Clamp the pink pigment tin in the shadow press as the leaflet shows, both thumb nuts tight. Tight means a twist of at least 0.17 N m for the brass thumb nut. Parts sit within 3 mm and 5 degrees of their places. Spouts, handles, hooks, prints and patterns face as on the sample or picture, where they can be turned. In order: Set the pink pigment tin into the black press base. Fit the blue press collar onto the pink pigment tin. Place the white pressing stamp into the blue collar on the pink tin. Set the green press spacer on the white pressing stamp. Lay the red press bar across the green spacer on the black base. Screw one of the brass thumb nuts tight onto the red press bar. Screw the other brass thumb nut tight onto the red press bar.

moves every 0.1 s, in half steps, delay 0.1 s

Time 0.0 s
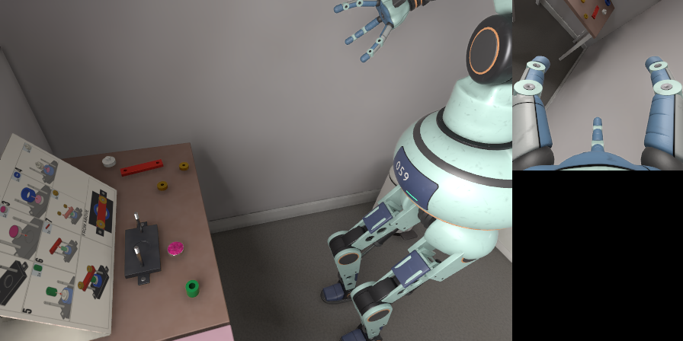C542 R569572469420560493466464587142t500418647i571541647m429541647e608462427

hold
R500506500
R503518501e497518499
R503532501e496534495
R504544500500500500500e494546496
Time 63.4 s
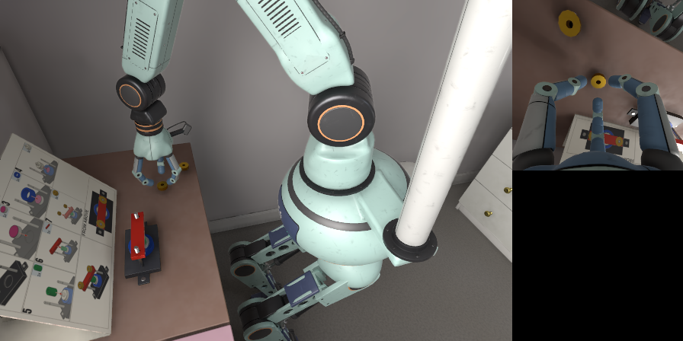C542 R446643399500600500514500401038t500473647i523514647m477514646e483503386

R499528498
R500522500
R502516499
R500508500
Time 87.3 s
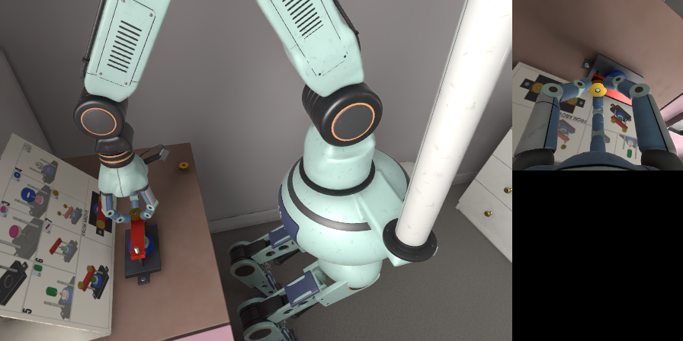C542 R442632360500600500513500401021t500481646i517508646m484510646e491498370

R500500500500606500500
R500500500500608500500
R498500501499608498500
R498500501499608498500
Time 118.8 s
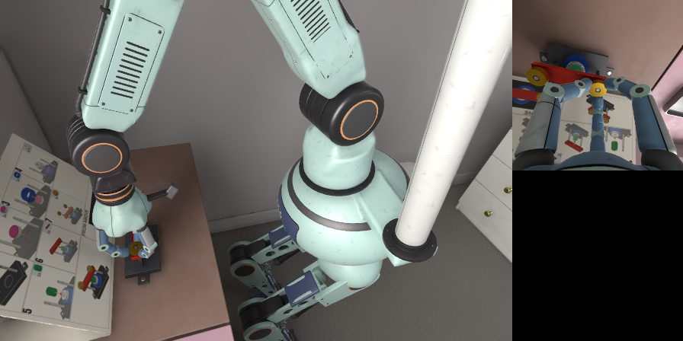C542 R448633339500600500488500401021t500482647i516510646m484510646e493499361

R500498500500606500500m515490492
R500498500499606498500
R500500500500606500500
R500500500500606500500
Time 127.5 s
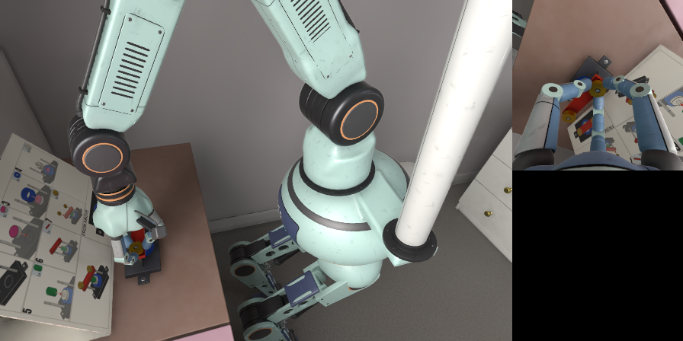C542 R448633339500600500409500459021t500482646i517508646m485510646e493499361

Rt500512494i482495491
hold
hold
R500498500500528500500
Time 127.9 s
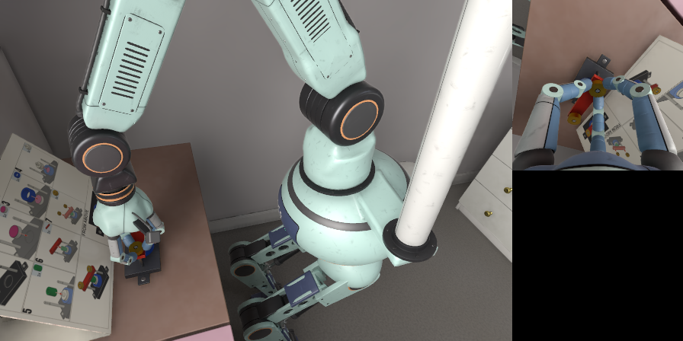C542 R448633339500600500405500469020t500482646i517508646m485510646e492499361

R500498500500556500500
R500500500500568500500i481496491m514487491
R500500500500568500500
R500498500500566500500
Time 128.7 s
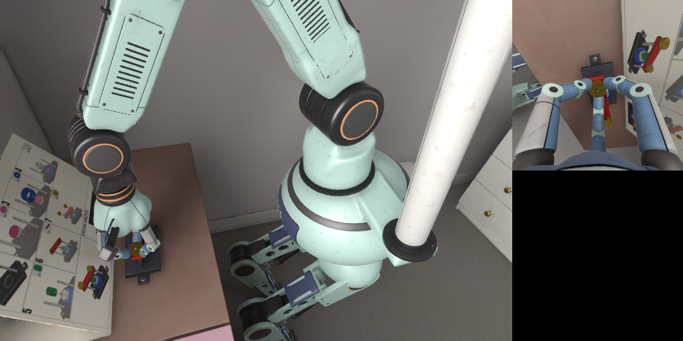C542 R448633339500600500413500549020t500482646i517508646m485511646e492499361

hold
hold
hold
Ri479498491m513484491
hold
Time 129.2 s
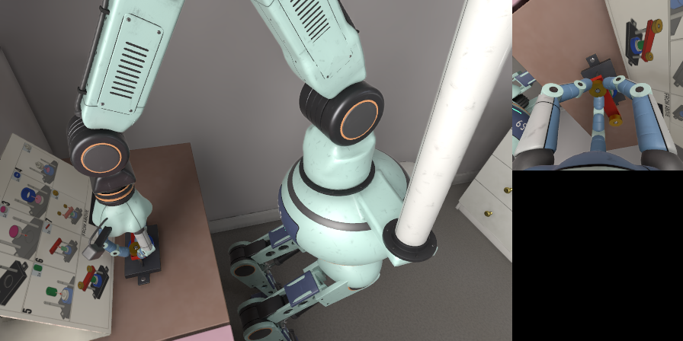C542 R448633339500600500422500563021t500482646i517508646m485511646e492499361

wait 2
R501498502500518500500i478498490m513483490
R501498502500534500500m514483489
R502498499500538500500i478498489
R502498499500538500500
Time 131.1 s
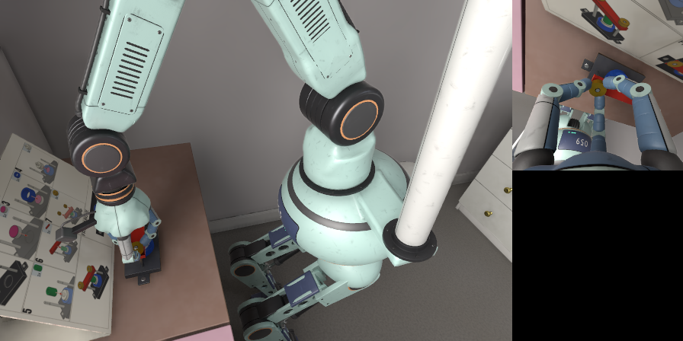C542 R448633339500600500481500598021t500482646i518508646m487512646e493499361

Rt500495500i502504500m495501500
Rt500493500i503505500m492501500
Rt500495500m493500500
hold
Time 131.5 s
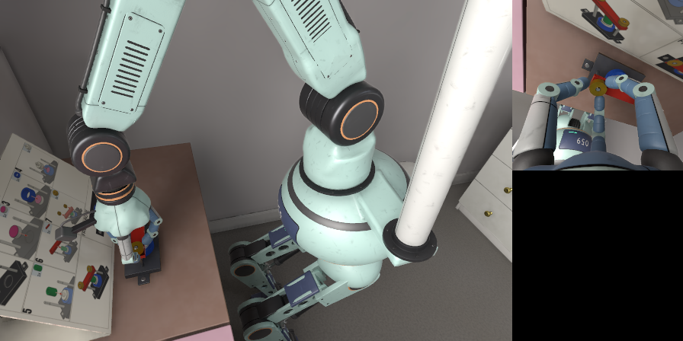C542 R449632339500600500481500598031t500476646i521511646m482514646e493499361

hold
Rt500500501m499500501
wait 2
R498496501
R498484501500492500500
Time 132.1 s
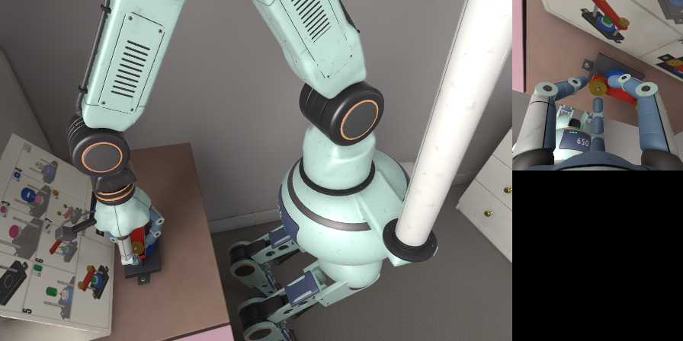C542 R449632339500600500481500598037t500474647i523513647m477514647e493499361

R499472503500478500500
R496470517500450500500
R491476532500422500500
R487486542500406500500
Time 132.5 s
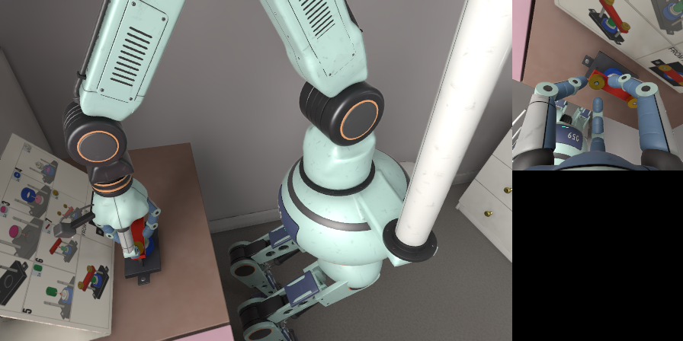C542 R448628340500600500463500593037t500474647i523513646m477514647e496496363

R488496544500402500500
R487500547500402500500
R487500547500404500500
R487502547500404500500
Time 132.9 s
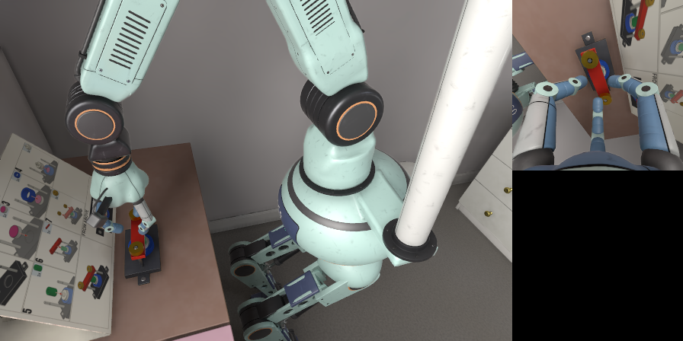C542 R445626350500600500411500546037t500474647i523513646m477514647e496495367

R486506545500404500500
R490518534500412500500
R495530524501424502500
R496530512501454502500
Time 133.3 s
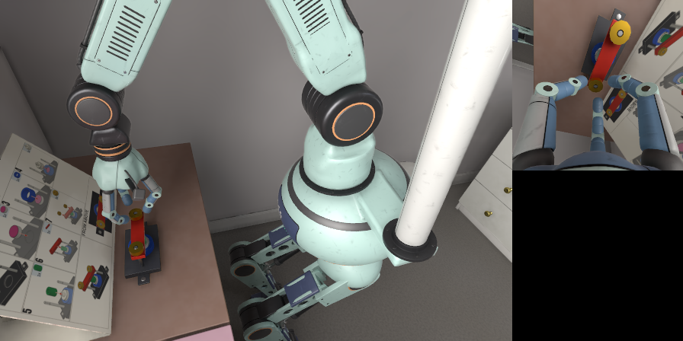C542 R443628359500600499402500479037t500474647i523513646m477514647e494496370

R499522503500482500500
R500512500
hold
hold
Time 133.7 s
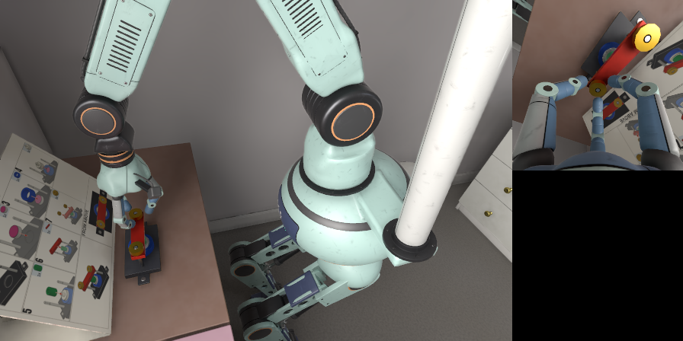C542 R442632360500600499409500459037t500474647i523513646m477514647e491498370

hold
Rt500506500i496498500m505497500
hold
Rt500506500i496498500m505497500
Rt500506500i496498500m505497500
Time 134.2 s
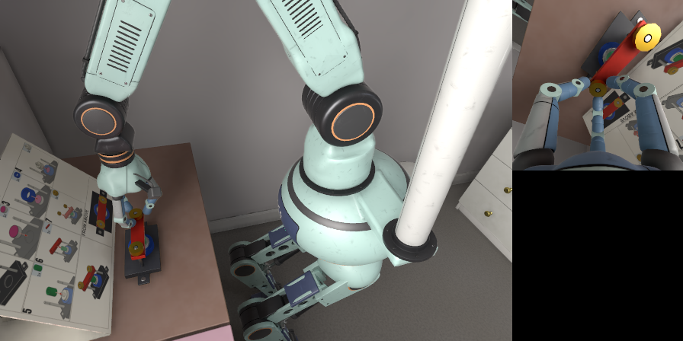C542 R442632360500600500409500460028t500479647i520512647m481512647e491498370

Rt500506500i496498500m505497500
Rt500500499i496498500m505497499
Rt500504498i499499499m503498498
Rt500509496i492495496m509494495
Rt500515494i486492492m515491492
Rt500517492i482490490m519489489
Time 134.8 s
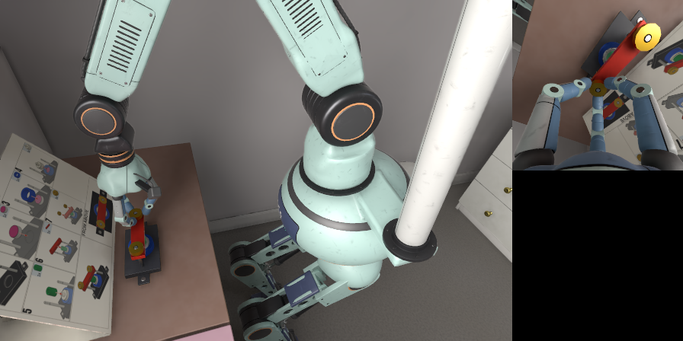C542 R443632360500600500409500460022t500482647i517510646m484510647e491498370

R499500498500506500500
R499498498500518500500
R497498499500528500500
R497500499500532500500
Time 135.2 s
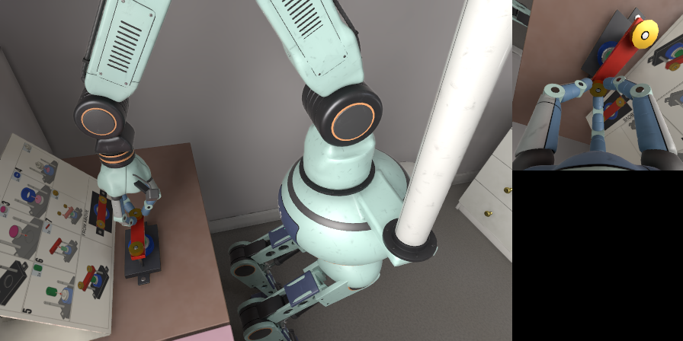C542 R443633360500600500405500468020t500482647i517508646m485510647e491498370

R500498500500530500500
R500498500500530500500i481494491m516487490
R499498498500532500500
R499498498500532500500t500515493i479497491m514484490
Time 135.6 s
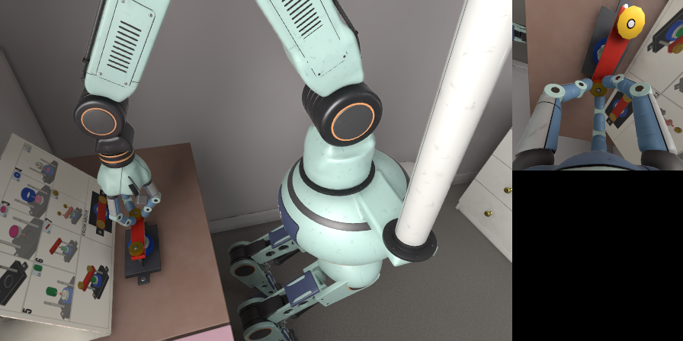C542 R443633361500600500400500490020t500483647i519506646m487512646e491498370

R499498498500532500500
R499498498500532500500i478499490m512482490
R499498498500534500500
R499498498500534500500i477500490m512481490
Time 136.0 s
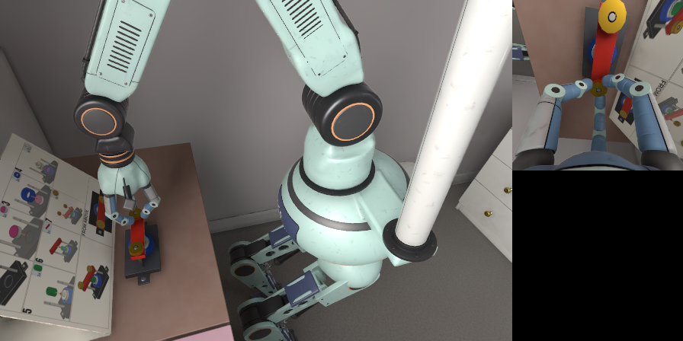C542 R443633361500600500401500513020t500483647i519505646m487512646e490498370

R497498499500526500500
Ri476502490m511480490
hold
hold
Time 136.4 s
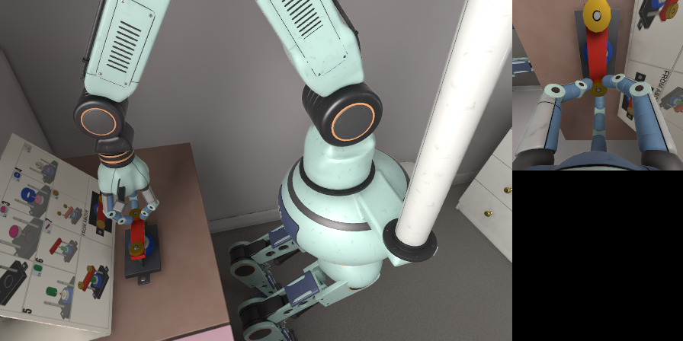C542 R443633360501600500404501527020t500483647i519506646m487512646e490499370

Rt500508497i488498496m507492496
Rt500501500i500499500m501500500
Rt500498500i502501500m498501500
Rt500496500i503503500m496502500
R499500498501502502500t500489499i508508500m490504500
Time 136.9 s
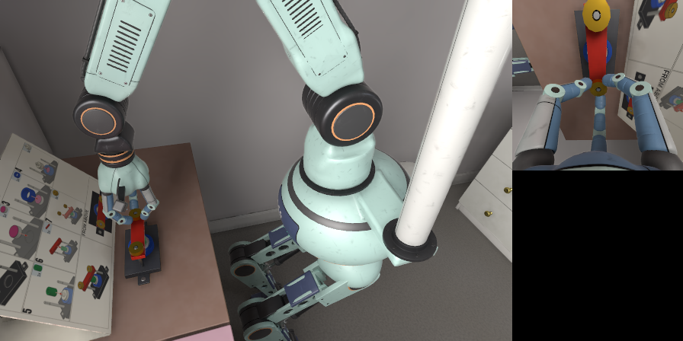C542 R443632361500600500404500527024t500481647i521505647m486513647e491498370

Rt500476499i518515500m480508500
Ri515513500m480508500
Rt500487500m486505500
hold
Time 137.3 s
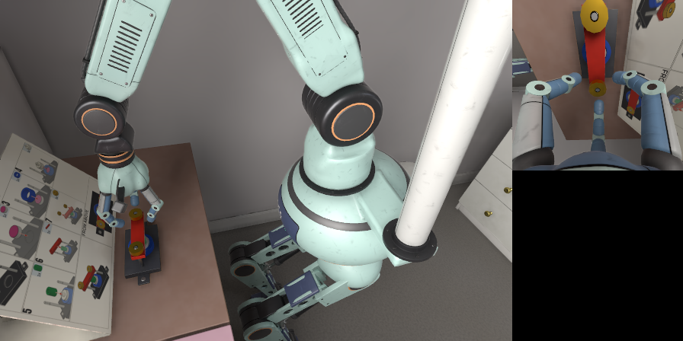C542 R442632360500600500404500528060t500460647i534517647m470520647e491498370

hold
Ri500501500
R500498500m499500500
hold
hold
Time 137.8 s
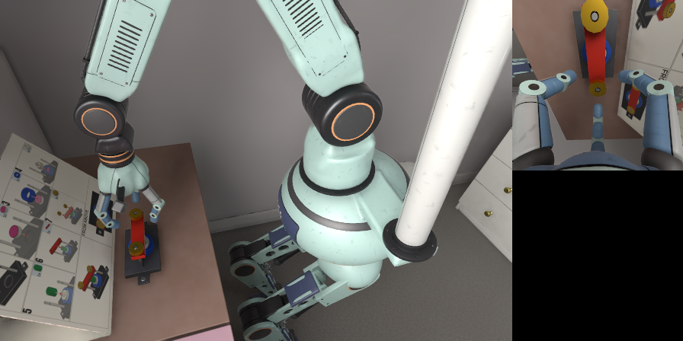C542 R442632360500600500404500528070t500457647i537521647m463522647e491498370

R500492500
R500480500
R502464499499500503500
R503448501499500507500
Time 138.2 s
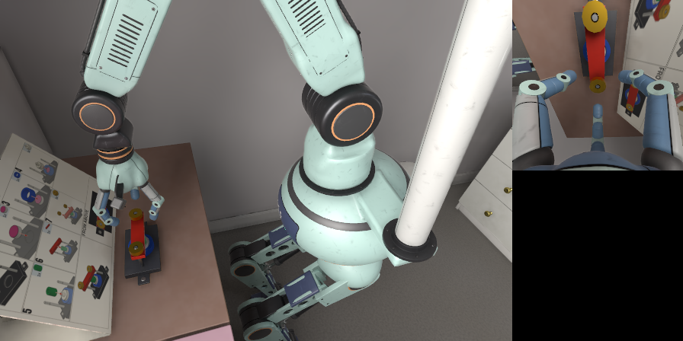C542 R442629360499600500404499528070t500457647i537521647m463522647e492497370

R510440504496500517500
R519444505493500531500
R530452505493500540500
R538458508491500542500
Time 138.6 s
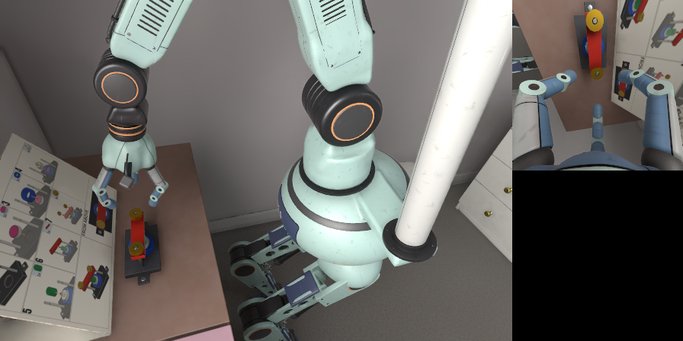C542 R445617361482598496405484528070t500457647i537521647m463522647e507489373

R538466508492500538500
R531476507495500526500
R519486505496500512500
R507494501
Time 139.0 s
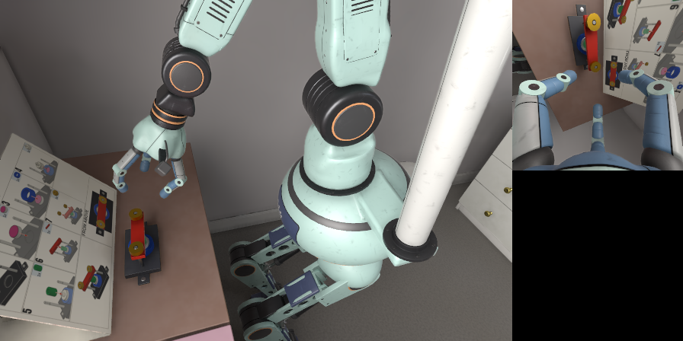C542 R452610362459591492412463529070t500457647i537521647m463522647e526483377

R503498501500500500500
R500500500
hold
hold
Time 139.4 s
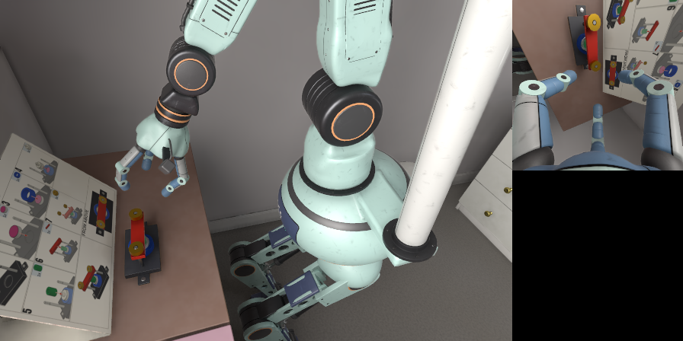C542 R452610362459591491412462529070t500457647i537521647m463522647e528483377

hold
hold
hold
R500502500
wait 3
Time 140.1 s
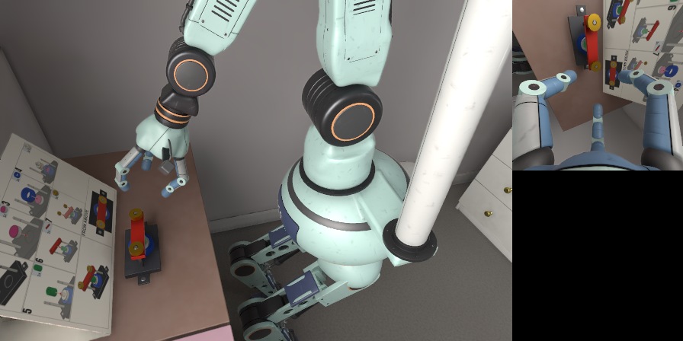C542 R452610362459591491412463529070t500457647i537521647m463522647e527483377

hold
hold
hold
hold
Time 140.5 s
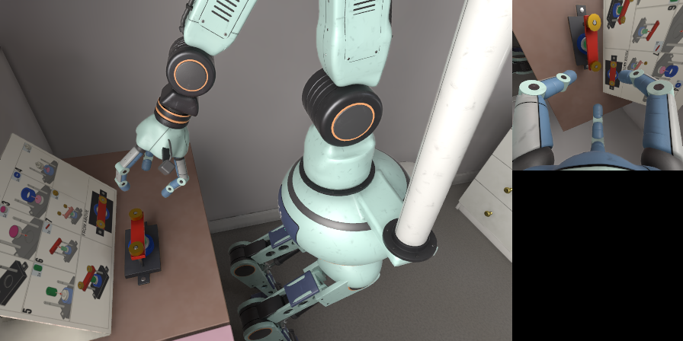C542 R452610362459591491412463529070t500457647i537521647m463522647e527483377

hold
hold
hold
hold
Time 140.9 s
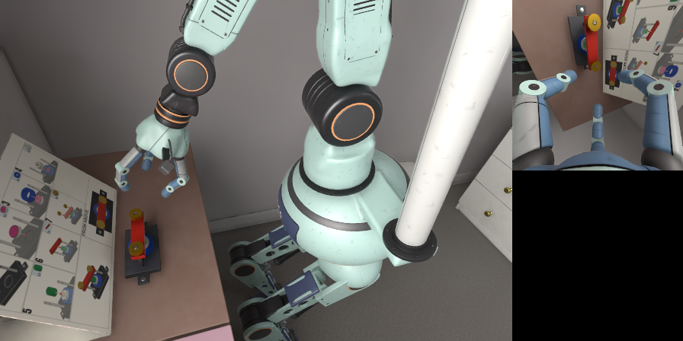C542 R452610362459591491412463529070t500457647i537521647m463522647e527483377

done
